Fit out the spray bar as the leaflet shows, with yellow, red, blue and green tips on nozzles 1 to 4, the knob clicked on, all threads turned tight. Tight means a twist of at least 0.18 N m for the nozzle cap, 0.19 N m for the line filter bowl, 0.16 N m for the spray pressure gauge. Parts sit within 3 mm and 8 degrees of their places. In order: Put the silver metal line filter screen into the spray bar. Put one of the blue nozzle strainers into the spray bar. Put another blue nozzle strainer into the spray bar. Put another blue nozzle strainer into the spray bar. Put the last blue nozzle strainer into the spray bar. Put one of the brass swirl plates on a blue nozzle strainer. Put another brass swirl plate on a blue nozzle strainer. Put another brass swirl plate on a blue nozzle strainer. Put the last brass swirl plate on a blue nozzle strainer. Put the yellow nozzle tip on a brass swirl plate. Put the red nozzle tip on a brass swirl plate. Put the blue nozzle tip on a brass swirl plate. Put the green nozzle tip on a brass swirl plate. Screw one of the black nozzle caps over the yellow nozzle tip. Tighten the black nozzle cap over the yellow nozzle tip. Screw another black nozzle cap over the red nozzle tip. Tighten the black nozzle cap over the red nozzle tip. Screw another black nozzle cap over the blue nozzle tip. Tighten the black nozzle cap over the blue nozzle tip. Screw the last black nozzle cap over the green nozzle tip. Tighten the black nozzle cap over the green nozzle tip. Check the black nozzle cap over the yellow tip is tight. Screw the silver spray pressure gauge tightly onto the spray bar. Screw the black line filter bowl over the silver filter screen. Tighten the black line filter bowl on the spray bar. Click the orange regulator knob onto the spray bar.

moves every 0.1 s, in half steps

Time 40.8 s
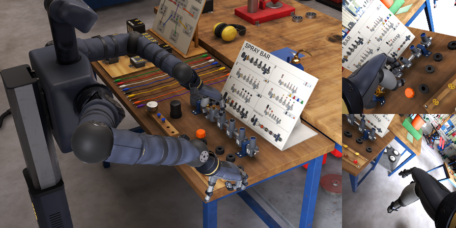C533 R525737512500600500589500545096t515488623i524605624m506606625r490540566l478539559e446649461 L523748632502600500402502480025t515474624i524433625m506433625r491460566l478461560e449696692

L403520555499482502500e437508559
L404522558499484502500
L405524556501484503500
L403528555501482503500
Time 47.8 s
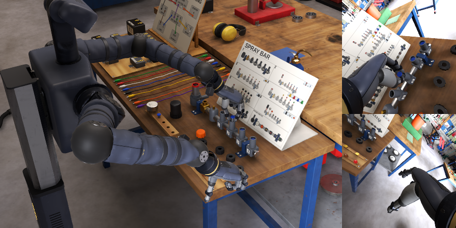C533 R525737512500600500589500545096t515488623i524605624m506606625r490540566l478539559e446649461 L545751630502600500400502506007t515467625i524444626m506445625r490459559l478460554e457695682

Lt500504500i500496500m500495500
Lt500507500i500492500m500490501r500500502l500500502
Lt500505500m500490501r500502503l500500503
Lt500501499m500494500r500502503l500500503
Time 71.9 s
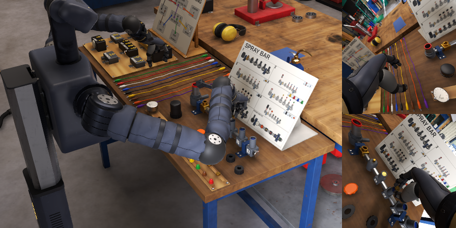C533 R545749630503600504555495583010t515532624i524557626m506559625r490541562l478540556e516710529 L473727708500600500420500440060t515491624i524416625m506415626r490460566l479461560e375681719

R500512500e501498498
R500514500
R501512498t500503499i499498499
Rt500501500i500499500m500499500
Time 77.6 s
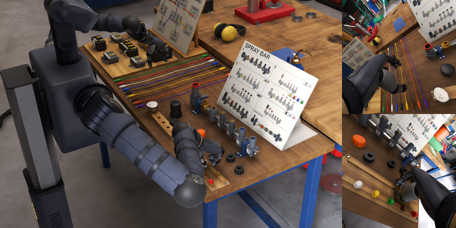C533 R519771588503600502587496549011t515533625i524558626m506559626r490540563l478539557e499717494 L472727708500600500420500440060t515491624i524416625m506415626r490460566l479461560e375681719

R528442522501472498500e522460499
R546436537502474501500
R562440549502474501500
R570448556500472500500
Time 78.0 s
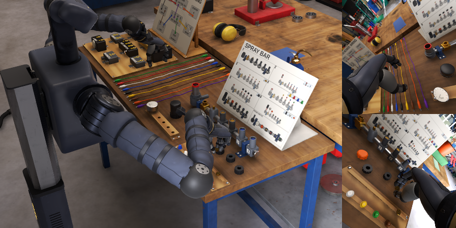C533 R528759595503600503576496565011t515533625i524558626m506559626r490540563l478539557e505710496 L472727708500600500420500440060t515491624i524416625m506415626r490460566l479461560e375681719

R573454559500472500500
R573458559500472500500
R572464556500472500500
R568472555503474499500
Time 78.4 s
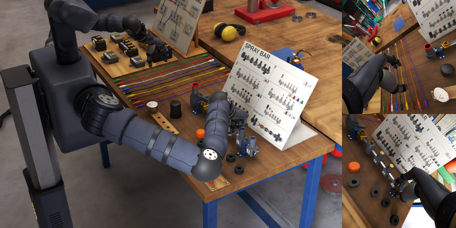C533 R544750608502600503560497580011t515533625i524558626m506559626r490540563l478539557e512707508 L472727708500600500420500440060t515491624i524416625m506415626r490460566l479461560e375681719

R555488544e520490547
R536502529501496498500
R519504513
R506502502
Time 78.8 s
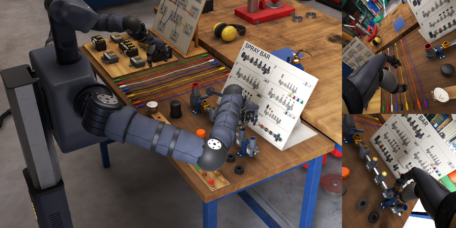C533 R552749615502600504555496584011t515533625i524558626m506559626r490540563l478539557e515705516 L473727708500600500420500440060t515491624i524416625m506415626r490460566l479461560e375681719

hold
hold
hold
R498506499
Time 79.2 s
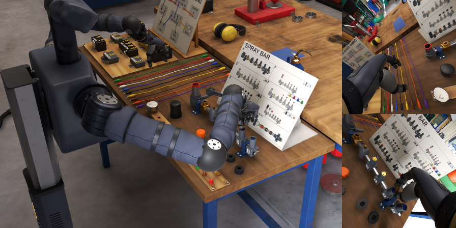C533 R553749615503600504555495583011t515533625i524558626m506559626r490540563l478539557e515706516 L472727708500600500420500440060t515491624i524416625m506415626r490460566l479461560e375681719

R498512499
R498514499
R498514499t500502499i500498499l500501499
Rt500501500i500499500m500499500l500500499
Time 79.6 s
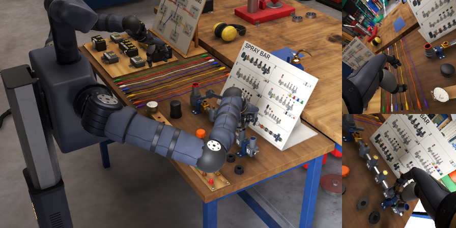C533 R552751615503600504555495583011t515532625i524558626m506559625r490540563l478539557e515707516 L472727708500600500420500440060t515491624i524416625m506415626r490460566l479461560e375681719

R500504500t500499500i500501500m500501500l500500501
Rt500498500i500503500m500503500l500499501
Rt500497500i500504500m500505501
Rt500496500i500505500m500506501
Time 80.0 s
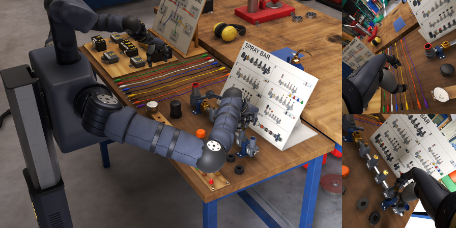C533 R552751615503600504555495583015t515530625i524561626m506559624r490540563l478539558e515707516 L472727708500600500420500440060t515491624i524416625m506415626r490460566l479461560e375681719

Rt500498500m500506501
Rm500506501
Ri500502500r500500501
Rt500501500i500501500m500501500r500500502l501500501
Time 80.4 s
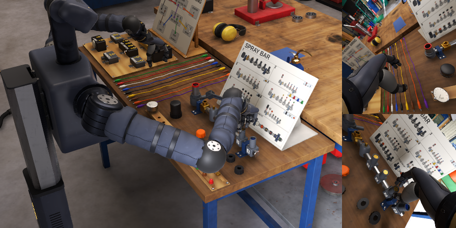C533 R552752615502600504555496583022t514528625i524565626m506566626r490540563l478539558e514707516 L473727708500600500420500440060t515491624i524416625m506415626r490460566l479461560e375681719

Rm500499500r500500502
Ri500499500r500500502l501501501
hold
R498498499t500498500i500501500m500501500l500500501
R496484494500510500500
R491472484500522500500
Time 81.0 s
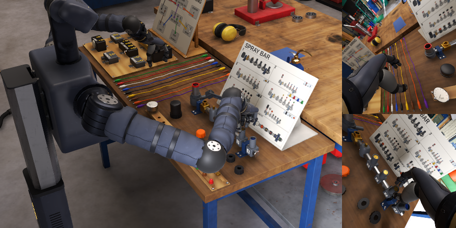C533 R552751615502600504556496583022t514528625i524565626m506565625r490540566l479539559e514707515 L473727708500600500420500440060t515491624i524416625m506415626r490460566l479461560e375681719

R474480459500528500500
R457498434500528500500
R446516418499528502500
R444530411499528502500
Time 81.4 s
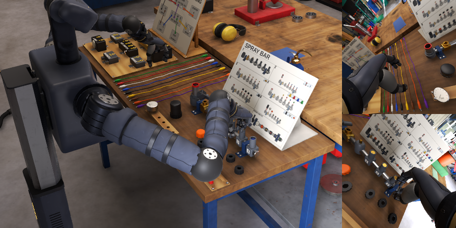C533 R544749602503600503573495568024t514527625i524566626m506566626r490540566l478539560e510707504 L472727708500600500420500440060t515491624i524416625m506415626r490460566l479461560e375681719

R444540411500526500500
R443546415500526500500e456496430
R445552420497528501500e458496437
R450554424497526501500e459496446
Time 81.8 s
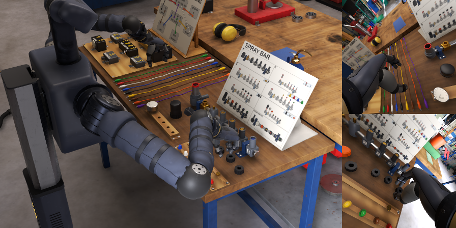C533 R532759583504600503585495552024t514527625i524566626m506566626r490540566l478539560e501706488 L472727708500600500420500440060t515491624i524416625m506415626r490460566l479461560e375681719

R461550442499516502500
R475542462
R489524483
R498508495
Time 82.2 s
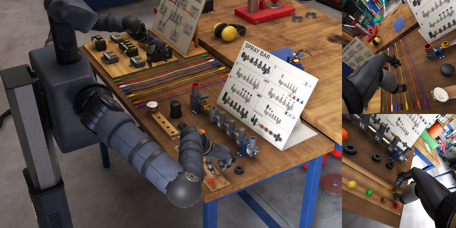C533 R526768574503600502589496545024t514527625i524566626m506566626r490540566l478539560e495706482 L472727708500600500420500440060t515491624i524416625m506415626r490460566l479461560e375681719

hold
R500500500
hold
hold
R500510500
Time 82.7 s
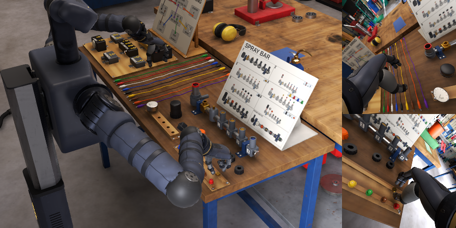C533 R526768574503600502589496546024t514527625i524566626m506566626r490540566l478539560e495706482 L472727708500600500420500440060t515491624i524416625m506415626r490460566l479461560e375681719

R500520500
R500524500
R500520500
R500512500501500498500
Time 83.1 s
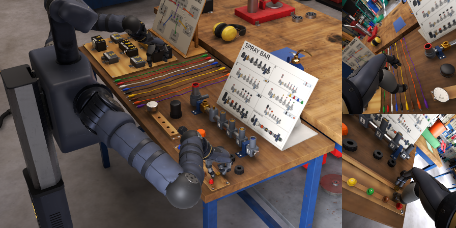C533 R526772574503600502589496546024t514527625i524566626m506566626r490540566l478539560e495708483 L472727708500600500420500440060t515491624i524416625m506415626r490460566l479461560e375681719

hold
R500502500t501501500
Rt501506500i500494500m500495500
Ri500493500
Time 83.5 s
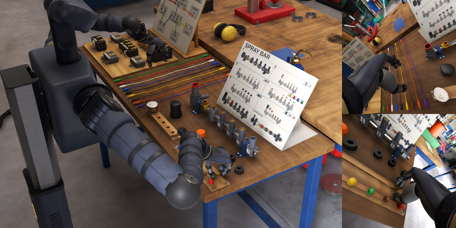C533 R526772574504600502589495546023t514527625i524565626m506565626r490540566l478539560e495708483 L472727708500600500420500440060t515491624i524416625m506415626r490460566l479461560e375681719

Rt501507500i500493500m500494500
Rt500506500i500493500m500494500
Rt500506499i500497499m500494499
Rt500503499i499496499m500499499
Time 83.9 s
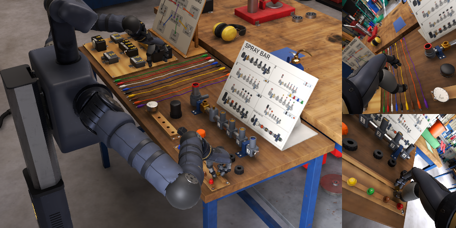C533 R526772574504600502589495546011t515532625i524558627m506558626r490540566l478539560e495708483 L472727708500600500420500440060t515491624i524416625m506415626r490460566l479461560e375681719

Rt500505498i499496498m500499498r500500499l501500499
Rm500499499r500500498l501501498
hold
Rr500501498l500501498
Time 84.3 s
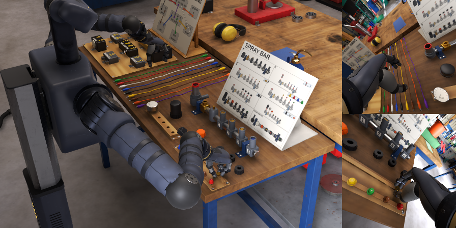C533 R526772574504600502589495546011t515533624i524558626m506559625r490540564l479540558e495708483 L472727708500600500420500440060t515491624i524416625m506415626r490460566l479461560e375681719

hold
R500498500500498500500
R503480503500488500500
R510460508500478500500
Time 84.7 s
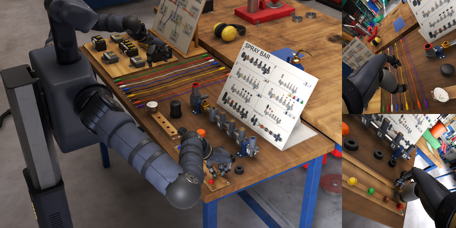C533 R526771575504600502587496549010t514533624i524558626m506559625r490541563l479540557e495707482 L473727708500600500420500440060t515491624i524416625m506415626r490460566l479461560e375681719

R529444521500474500500
R548438533500472500500
R562440547500472500500
R571446552500472500500
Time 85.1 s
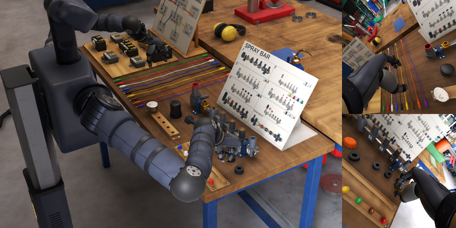C533 R535759581503600503576496565010t514533624i524558626m506559625r490541563l479540557e499703485 L472727708500600500420500440060t515491624i524416625m506415626r490460566l479461560e375681719

R574454555500472500500e542492550
R574460555500472500500t502504499m500498499r500500499e543490555
R574466555500472500500e540490556
R571474552503474499500
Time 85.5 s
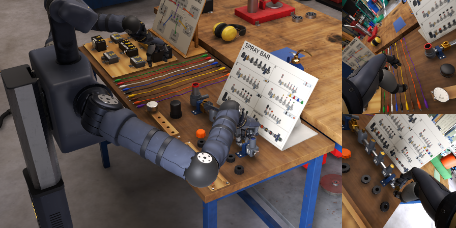C533 R551750593502600503560496580010t515533624i524558626m506559625r490541562l479540557e508701497 L472727708500600500420500440060t515491624i524416625m506415626r490460566l479461560e375681719

R556488540501484498500
R537502528
R517504512
hold
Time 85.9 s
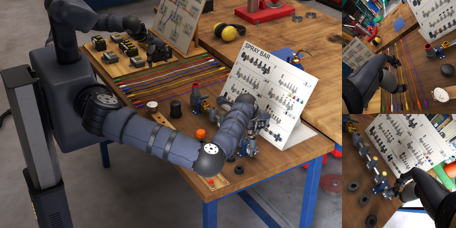C533 R560749600502600503554496584010t515533624i524558626m506559625r490541562l479540556e512702505 L473727708500600500420500440060t515491624i524416625m506415626r490460566l479461560e375681719

hold
hold
hold
R500506500
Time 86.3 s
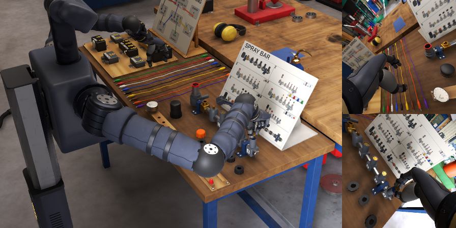C533 R560749600503600503554496584010t515533624i524558626m506559625r490541562l479540556e512702505 L472727708500600500420500440060t515491624i524416625m506415626r490460566l479461560e375681719

R500512500
R500514500
R500514500t500503500i499497500m500499500
Rt500501500i500499500
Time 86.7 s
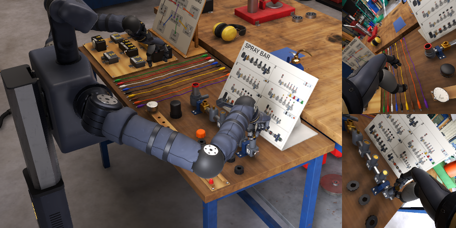C533 R560751600503600504554496584011t515532625i524558626m506558625r490541562l479540556e512703505 L472727708500600500420500440060t515491624i524416625m506415626r490460566l479461560e375681719

Rt500499500i500501500m500501500
Rt500498499i500503499m500503500
Rt500497499i500504499m500505500
Rt500497500i500504500m500505501
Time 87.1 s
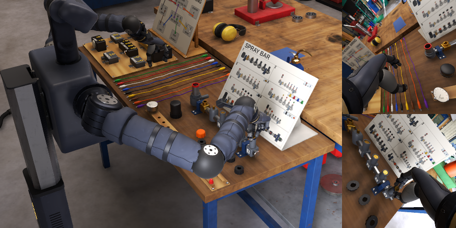C533 R560752600503600503554496584015t515530624i524560625m506559624r490541562l479540556e512703505 L472727708500600500420500440060t515491624i524416625m506415626r490460566l479461560e375681719

Rt500498500m500505501
Rm500505501
R500500500502500501500i500503500m500502501r500500501l500500501
Rt500501500i500502499r500500502
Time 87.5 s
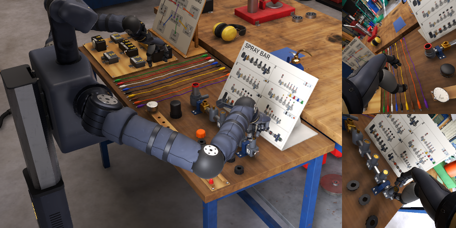C533 R560752600503600503554496584021t515528624i524563626m506565625r490541562l479540557e512703505 L472727708500600500420500440060t515491624i524416625m506415626r490460566l479461560e375681719

Ri500501500l500499502
Rr500500502l500499502
hold
R500498500500502500500t500498500i499502500m500502500r500500502
R494484498500510500500
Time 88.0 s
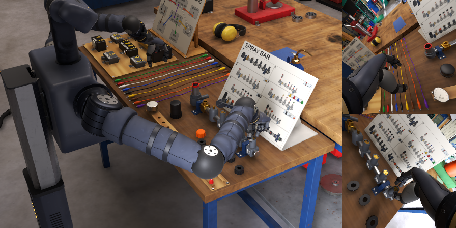C533 R560752600502600504555495583021t515529624i524565626m506565626r490541565l478539559e512703505 L472727708500600500420500440060t515491624i524416625m506415626r490460566l479461560e375681719

R484472499500518500500
R454476497500522500500
R428490494500524500500
R408504492500524500500
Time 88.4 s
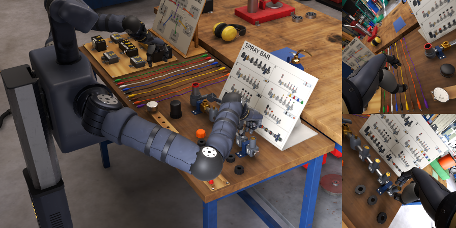C533 R551748599503600504567495574024t515527624i523567626m506567626r490541566l478539559e511702502 L472727708500600500420500440060t515491624i524416625m506415626r490460566l479461560e375681719

R400516491498522499500
R398526490499522502500
R400530491499524502500e491522497
R401534492499524502500
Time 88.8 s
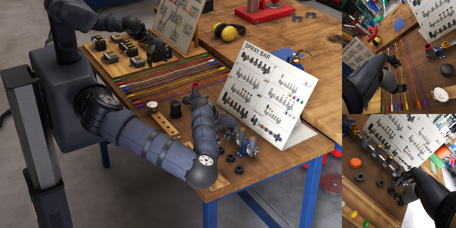C533 R530752597504600503579495561025t515527624i523567626m506567626r490541566l478539559e507707499 L472727708500600500420500440060t515491624i524416625m506415626r490460566l479461560e375681719

R401536493499522502500
R403542492499522502500
R412544493498520499500
R434540494498514499500
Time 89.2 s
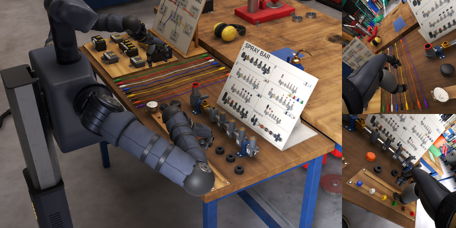C533 R509761595504600503588495547025t515527624i523567626m506567626r490541566l478539559e505717503 L472727708500600500420500440060t515491624i524416625m506415626r490460566l479461560e375681719

R456534498e494526513
R479522499
hold
hold
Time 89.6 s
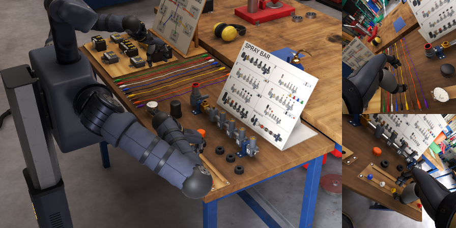C533 R503765595504600502589495545025t515527624i523567626m506567626r490541566l478539559e504720505 L472727708500600500420500440060t515491624i524416625m506415626r490460566l479461560e375681719

hold
hold
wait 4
R501510498
R501520498
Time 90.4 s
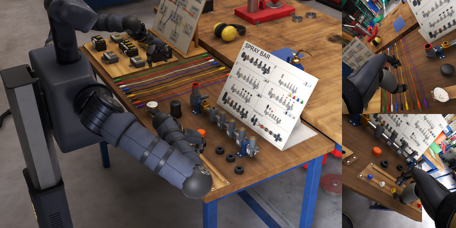C533 R504765595504600502589495545025t515527624i523567626m506567626r490541566l478539559e504720504 L472727708500600500420500440060t515491624i524416625m506415626r490460566l479461560e375681719

R500524500
R498522499
R498512499500498500500
R500504500
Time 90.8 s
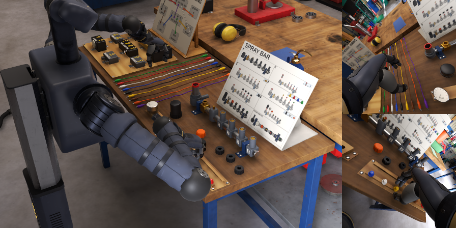C533 R503770594504600502589495546025t515527624i523567626m506567626r490541566l478539559e503722504 L472727708500600500420500440060t515491624i524416625m506415626r490460566l479461560e375681719

hold
Rt500504500i500495500m500495500
Rt500505500i500494500m500494500
Rt500505500i500494500m500494500
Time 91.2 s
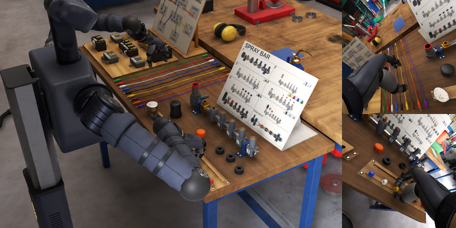C533 R504770594504600502589495546016t515531624i523562626m506562626r490541566l478539559e503722504 L472727708500600500420500440060t515491624i524416625m506415626r490460566l479461560e375681719

Rt500504500i500494500m500494500
Rt500504500i500494500m500494500
Rt500504500i500494499m500494499
Rt500504500i500493499m500494499
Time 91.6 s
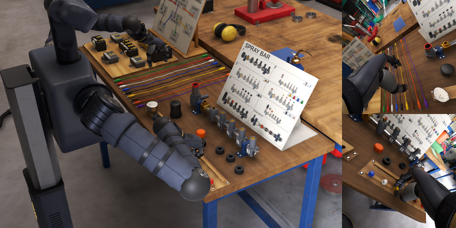C533 R504770594504600502589495546006t515534625i524556626m506555626r490541566l478539559e503722504 L472727708500600500420500440060t515491624i524416625m506415626r490460566l479461560e375681719

Rt500502499i500498499m500499499
Rt500505498i499498499m500498499r500500498l501500499
Rr500500497l501501498
Rt501505499r500500497l501500497
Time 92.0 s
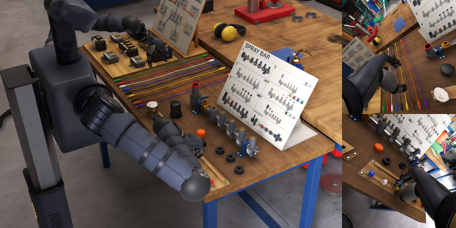C533 R504770594504600502589495546006t515535624i523555626m506555626r490541564l479540558e503722504 L472727708500600500420500440060t515491624i524416625m506415626r490460566l479461560e375681719

Rt501504499r500500497l500500498
hold
R500498500
R503484503500492500500r500501498l500501499
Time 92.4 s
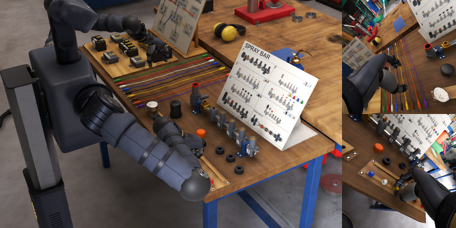C533 R504770594504600502588496547006t515535624i523555626m506555626r490541562l479539556e503722504 L472727708500600500420500440060t515491624i524416625m506415626r490460566l479461560e375681719

R508470513500482500500
R524460536500478500500
R539456558500476500500
R551454574501476503500e536470548
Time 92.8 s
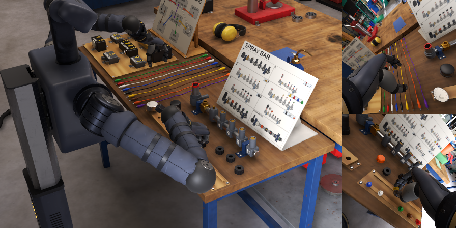C533 R510761604504600502579496561006t515535624i523555626m506555626r490542560l478540555e507717507 L472727708500600500420500440060t515491624i524416625m506415626r490460566l479461560e375681719

R556456583501476503500e537468557
R557458585500478500500
R557462585501478498500
R559466586503478499500
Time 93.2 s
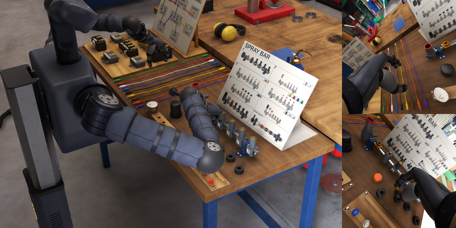C533 R522753622503600503568496573006t515535624i523555626m506555626r490542560l478540555e514712521 L472727708500600500420500440060t515491624i524416625m506415626r490460566l479461560e375681719

R559468588502478501500
R559472588500476500500
R556478583501478498500e513476574
R545492566503488499500e506484557
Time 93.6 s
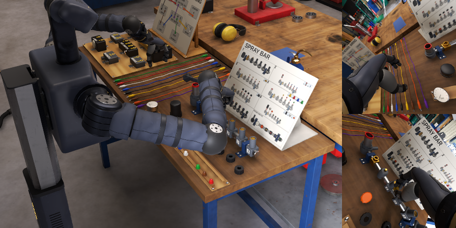C533 R534747641502600503555496583006t515535624i523555626m506555626r490542560l478540555e517707536 L473727708500600500420500440060t515491624i524416625m506415626r490460566l479461560e375681719

R531504545503496499500
R516508520
hold
R500502500
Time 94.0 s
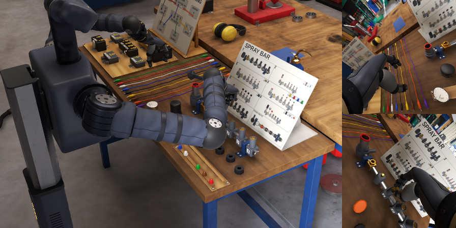C533 R537748645502600504554496584006t515535624i523555626m506555626r490542560l478540555e517706542 L472727708500600500420500440060t515491624i524416625m506415626r490460566l479461560e375681719

hold
hold
hold
R500506500
R500512500
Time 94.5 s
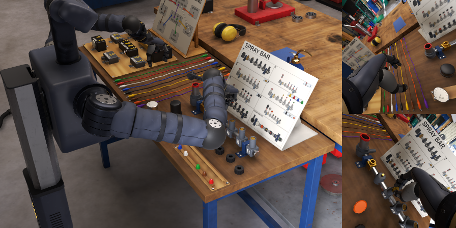C533 R537749645502600504555495584006t515535624i523555626m506555626r490542560l478540555e517706542 L472727708500600500420500440060t515491624i524416625m506415626r490460566l479461560e375681719

R498514499
R500512500498500499500t500503499i500499499
R500508500t500501500i500499500m500499500
Rt500499500i500501500m500501500
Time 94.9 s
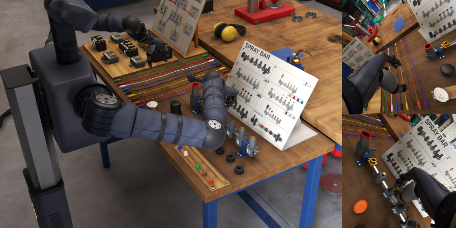C533 R537751645503600503555496584006t515534624i524556626m506555626r490542560l478540555e517707543 L472727708500600500420500440060t515491624i524416625m506415626r490460566l479461560e375681719

Rt500498500i500502500m500503500
Rt500497500i500504500m500504500
R500500500t500496500i500504500m500505500
Rt500498500
